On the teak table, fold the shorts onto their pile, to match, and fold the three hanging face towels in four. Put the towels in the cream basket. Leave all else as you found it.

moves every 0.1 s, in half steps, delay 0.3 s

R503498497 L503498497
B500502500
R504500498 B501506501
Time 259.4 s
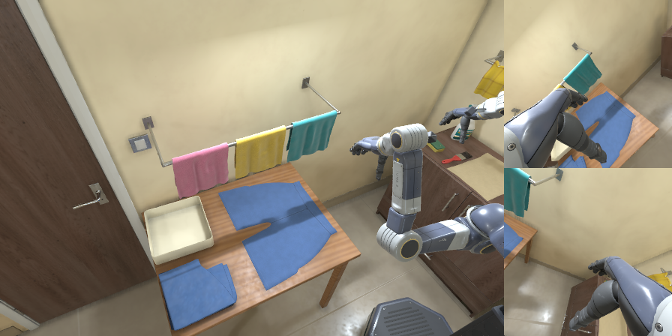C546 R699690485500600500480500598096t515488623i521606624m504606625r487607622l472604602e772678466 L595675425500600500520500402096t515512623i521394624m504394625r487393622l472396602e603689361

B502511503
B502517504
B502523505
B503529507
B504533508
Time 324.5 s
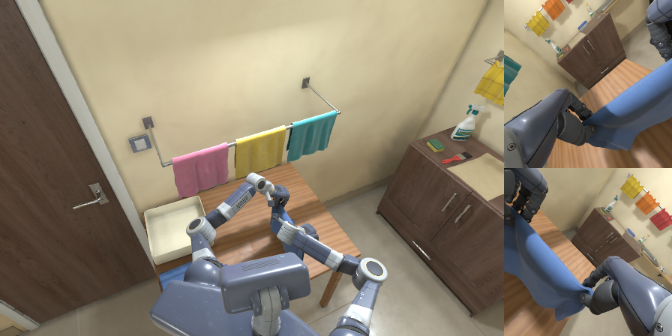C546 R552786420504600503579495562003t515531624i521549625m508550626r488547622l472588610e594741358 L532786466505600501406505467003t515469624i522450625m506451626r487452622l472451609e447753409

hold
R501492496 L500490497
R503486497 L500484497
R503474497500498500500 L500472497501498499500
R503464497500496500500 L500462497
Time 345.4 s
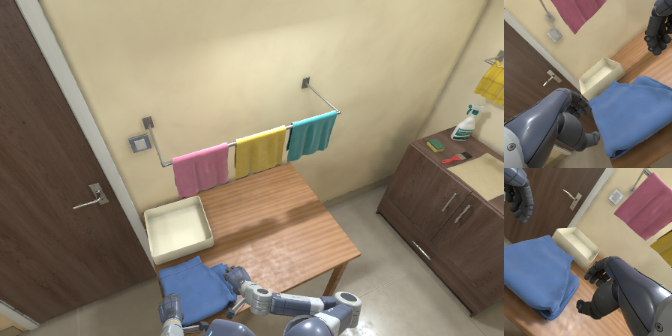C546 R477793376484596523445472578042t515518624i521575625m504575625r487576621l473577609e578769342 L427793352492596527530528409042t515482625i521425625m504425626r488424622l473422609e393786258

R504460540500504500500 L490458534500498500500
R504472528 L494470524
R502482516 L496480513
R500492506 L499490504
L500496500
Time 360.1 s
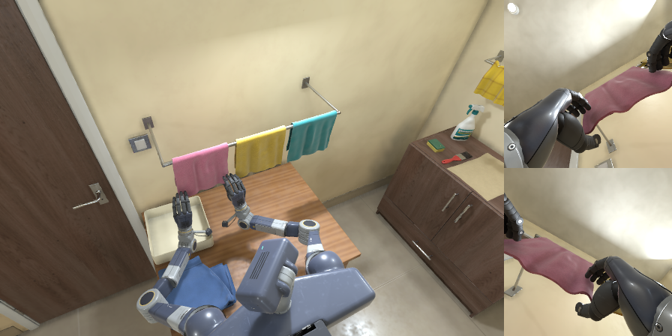C546 R467749474449448568522415452050t515514625i521579625m504579625r487580621l473581609e561787429 L424751454480448583478585548050t515486625i521421625m504421626r488420622l472419609e406786352

Rt500504500i500496500m500495500r500495500l500496500 Lt499496500i500505500m500506500r500505500l500505500
Rt500505500i500496500m500495500r500495500l500496500 Lt499496500i500505500m500506500r500505500l500505500
Rt500505500i500496500m500495500r500495500l500496500 Lt500495500i500505500m500506500r500505500l500505500
Rt500505500i500496500m500495500r500495500l500495500 Lt500495500i500505500m500506500r500505500l500505500
Rt500505500i500496500m500495500r500495500l500495500 Lt500495500i500505500m500506500r500505500l500505500
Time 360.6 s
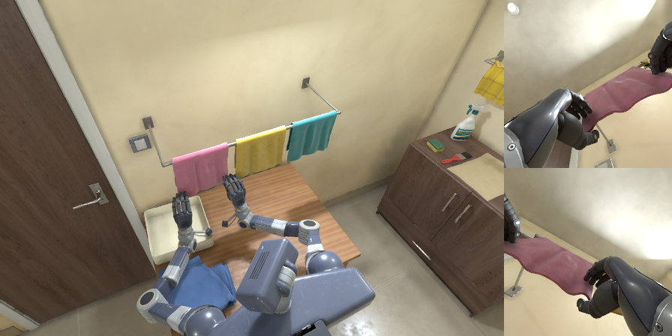C546 R467749474449448568522415452035t515521625i521571625m504570625r487571621l473574609e561787429 L424751454480448583478585548032t515478625i521430625m504431626r488429622l472427609e406786352

Rt500505500i500496500m500495500r500495500l500495500 Lt500495500i500505500m500506500r500505500l500505500
Rt500505500i500496500m500495500r500495500l500495500 Lt500495500i500505500m500506500r500505500l500505500
Rt500505500i500496500m500495500r500495500l500494500 Lt500494500i500505500m500506500r500505500l500505500
Rt500505500i500496500m500495500r500495500l500494500 Lt500494500i500505500m500506500r500505500l500505500
Rt500505500i500496500m500495500r500495500l500494500 Lt500494500i500506500m500506500r500505500l500505500
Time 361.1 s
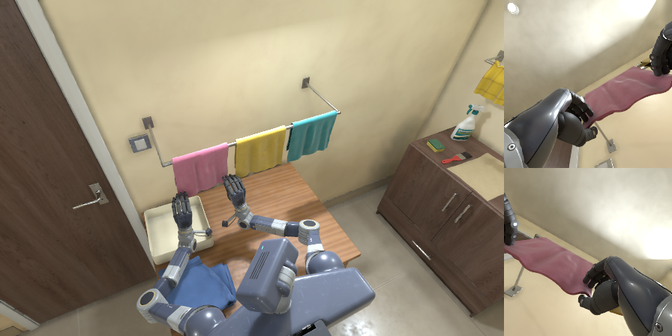C546 R467749474449448568522415452020t515529625i521565625m504562625r487563622l472567609e561787429 L424751454480448583478585548016t515471625i521437625m504441626r488437622l472435609e406786352

Rt500505500i500496500m500495500r500495500l500494500 Lt500494500i500506500m500507499r500505500l501505500
Rt500505500i500496500m500495500r500495500l500494500 Lt500494500i500506500r500505500l501505500
Rt500505500i500496500m500495500r500495500l500494500 Lt500492499i500507499r500505500l500505500
Rt500506500i500495500m500494500r500495500l501494500 Lt500494498r500507500l500506500
Rt500508499i500495500m500494499r500495500l501495500 Lt502479493i499512496m501508496
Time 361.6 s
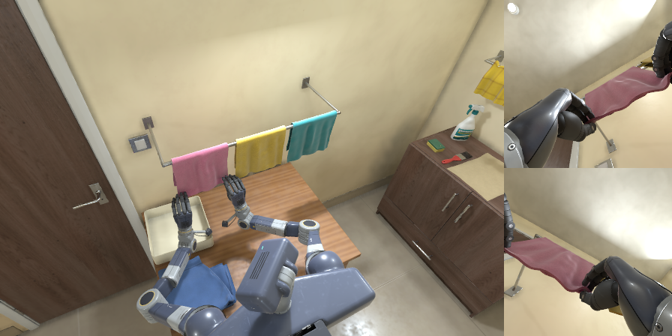C546 R467749474449448568522415452006t515536625i521559625m504555625r487555622l472558610e561787429 L424751454480448583478585548002t515464625i521445626m504449627r488445622l472443609e406786352

Rt500506499i500494500 Lt504466485i498518492m502512494
Rt500504498i500492499m500496498 Lt506456477i498523489m502515492
Rt500505498i500491498
Rt502521493i499489496m501492496 Li494522489
Rt504536485i498484492m501489494
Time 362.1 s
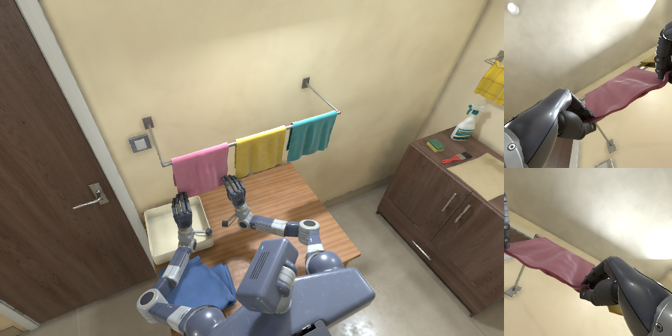C546 R467749474449448568522415452002t515537626i521556627m504552627r487548622l473549610e561787429 L424751454480448583478585548000t515463626i523448626m505449627r488453622l472451609e406786352

Rt506546476i497480489m502486492
Rt506546477
Ri497479489
Rm504487493
hold
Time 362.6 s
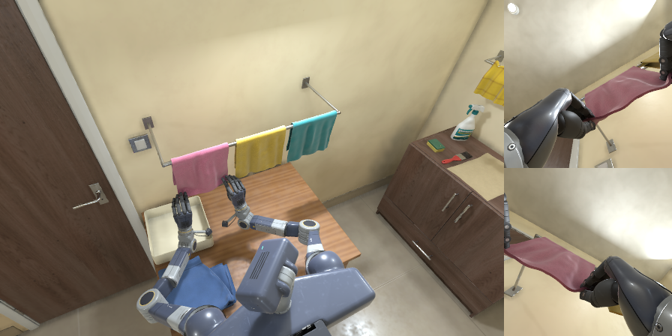C546 R467749474449448568522415452000t515536626i522550626m502551627r487547622l473549610e561787429 L424751454480448583478585548000t515461625i521447626m503449628r488453622l472451609e406786352

hold
hold
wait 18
Le507512501
Le513524495
R503496497 L503498497e513524495
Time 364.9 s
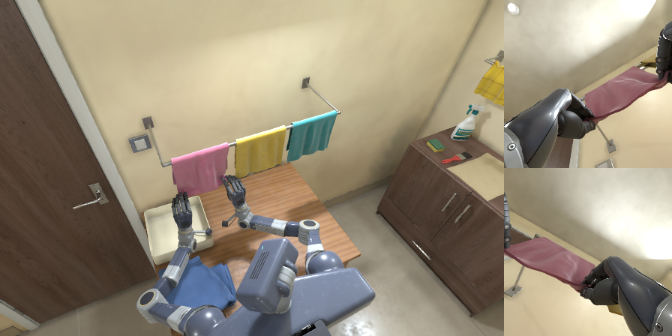C546 R467749474449448568522415452000t516541625i522554626m501550626r487547622l473549610e561787429 L424751454480448583478585548000t515461625i521447626m503449628r488453622l472451609e406786352

R505492491499500499500 L505492491e505514491
R509486484496500499500 L507484484496500499500
R515476473491500497500 L511472474493500496500
R520464461489500495500 L515460464490500496500
R526450453487500493500 L520446453489500495500
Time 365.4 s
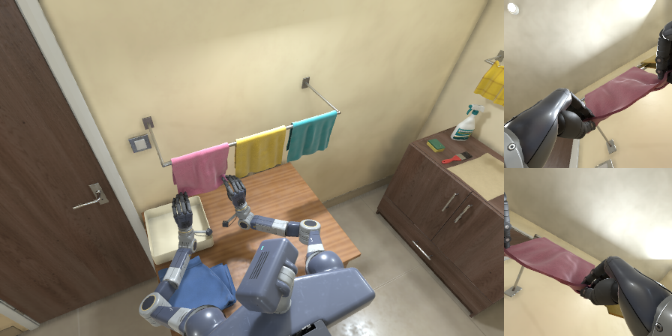C546 R468748473448449569522415453000t516541625i522554626m501550626r487547622l473549610e562787429 L425751453480449583478585547000t515461625i521447626m503449628r488453622l472451609e407791350

R527440448484500493500 L524436448487500493500
R527434448483500492500 L524430448484500493500
R525430450483500492500 L523426450483500492500
R524428451484500493500 L521424451484500493500
R521424454484500493500e504492504 L523422453484500493500
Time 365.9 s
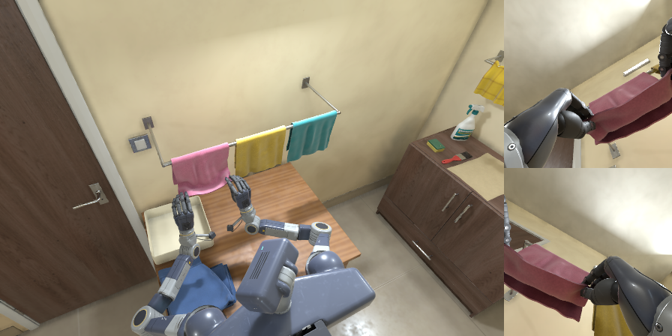C546 R473736463446461575517408464000t516541625i522554626m501550626r487547622l473549610e573789427 L429738443477459589483591537000t515461625i521446627m503449628r488453622l472451609e403792339

R521422457484500493500e498478514 L521422454486500492500i498525488e493490502
R521420457484500493500e492464523 L521420454486500492500e482466510
R519420460484500493500e487446529 L521418457484500493500e468436516
R517420461486500492500e484428534 L519418460483500492500e461410518
R517420464484500493500e483414536 L517420464483500492500e462390517
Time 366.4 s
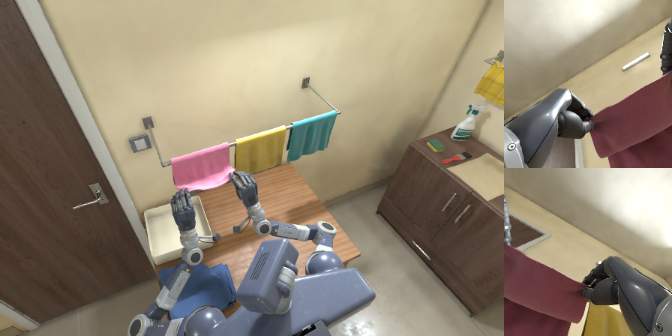C546 R479717451444477579510403479000t516541625i522554626m502549626r487547622l473549610e577787427 L435718430475475594490597523000t515461625i521446627m503449628r488453622l472451609e402792333

R517420467484500493500e480404530 L517420467483500492500e468382514
R516420468484500493500e478400523 L516418468483500492500e479378508
R513424471484500493500e479404516 L515422470486500492500e490384499
R509434476487500493500 L512434476487500493500
R508450483491500495500t505541478 L511450483489500495500
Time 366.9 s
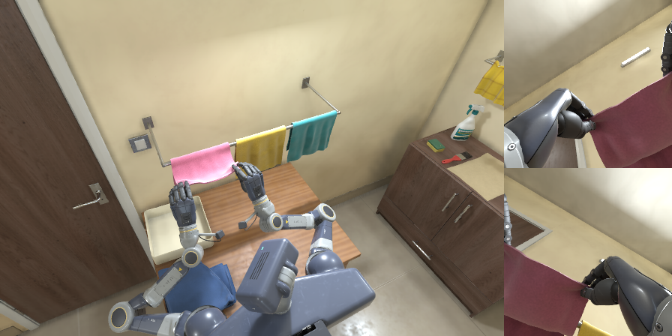C546 R483696442443492582504400493000t515541625i522554627m502549626r487547622l473549610e573767435 L439696421474492596496600507000t515461625i521446627m503449628r488453622l472451609e392767337

R507466487494500497500 L508466488493500496500
R504480493496500499500 L504480493
R503492497 L501490496
hold
hold
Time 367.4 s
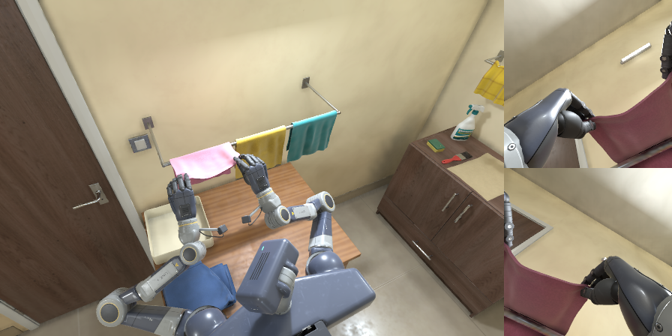C546 R485682437442503582499400502000t515541625i522554627m502549626r487547622l473549610e568748437 L442682416474503597501600498000t515461625i521447626m503449628r488453622l472451609e391744336

R503498497
hold
R503496497 L503496497
R503488497e503486500 L503488497e501484499
R501476499e503474500 L501476499e500474497
